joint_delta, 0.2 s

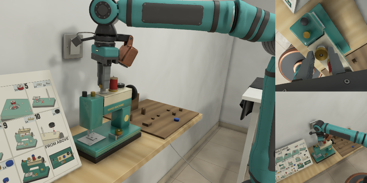R joints -37 -1 92 0 89 146, 527 354 223, 0 0 -100, 95 -32 0, 30. Base. Camera -20 846 405, 61 -75 -27, -76 -65 7

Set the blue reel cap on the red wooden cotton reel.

R499498489500514493500 B500500500
